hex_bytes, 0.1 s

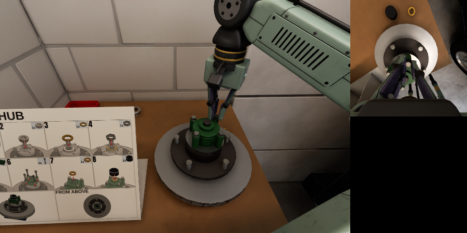R 115 279 348, 0 100 0, 85 0 -52, 11. Base. Camera 490, 0 64 76, 100 0 0

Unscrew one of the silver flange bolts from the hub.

804804800803809936D1F800800800
